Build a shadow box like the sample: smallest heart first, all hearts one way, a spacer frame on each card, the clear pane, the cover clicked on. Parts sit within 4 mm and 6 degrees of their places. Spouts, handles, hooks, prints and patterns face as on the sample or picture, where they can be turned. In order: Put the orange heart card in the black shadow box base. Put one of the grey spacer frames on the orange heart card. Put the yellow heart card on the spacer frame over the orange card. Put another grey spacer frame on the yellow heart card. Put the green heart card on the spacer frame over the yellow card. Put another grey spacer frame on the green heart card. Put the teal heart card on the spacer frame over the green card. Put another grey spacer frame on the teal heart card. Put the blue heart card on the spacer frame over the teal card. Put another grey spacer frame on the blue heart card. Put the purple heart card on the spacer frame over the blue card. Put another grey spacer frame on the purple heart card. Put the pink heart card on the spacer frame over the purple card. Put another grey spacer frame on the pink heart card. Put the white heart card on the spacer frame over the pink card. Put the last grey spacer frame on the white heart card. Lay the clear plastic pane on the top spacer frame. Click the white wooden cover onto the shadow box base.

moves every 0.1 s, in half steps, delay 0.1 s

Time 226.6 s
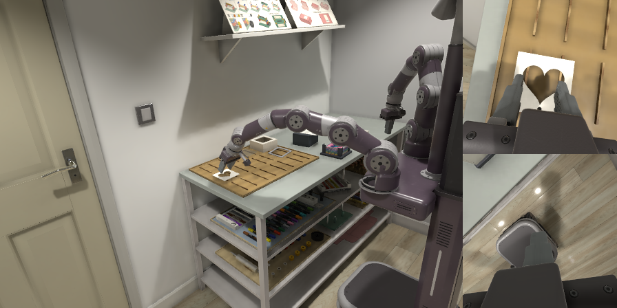C521 R694633625498600510598500522000e694532565 L478646579464583542576500565044e558575526

Re501512491 L503498499e503508499
L506506499502500501500
L507516497
L505520496
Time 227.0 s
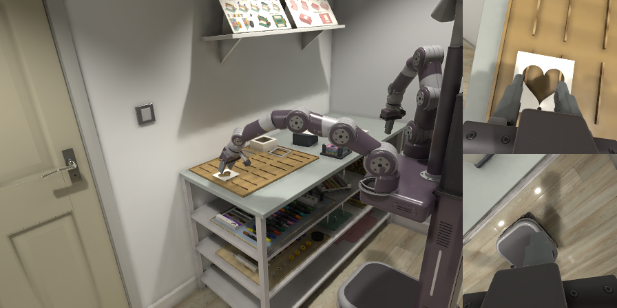C521 R694633625498600510598500522000e694534564 L479646579464583542576500565044e558576526

L504522498
L503518499
L503512499
L505504503
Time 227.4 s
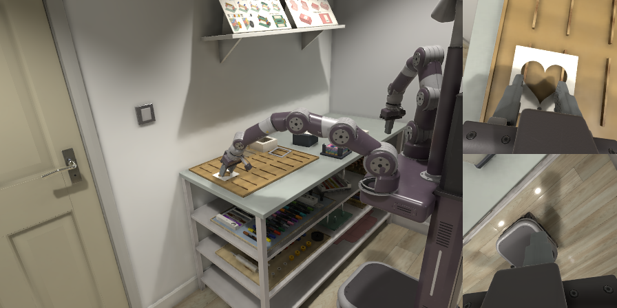C521 R694633625498600510598500522000e694534564 L479651579464583543576500565044e558577526

L510500506
L514498509
L515500510
L514500509
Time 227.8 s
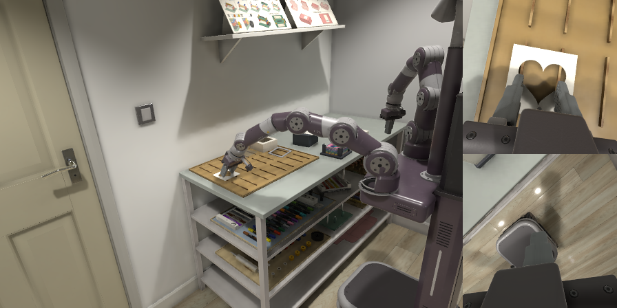C521 R694633625498600510598500522000e694534564 L481651580463583543576500565044e559577526

L510498506
L504492505
L497484508
L490484515
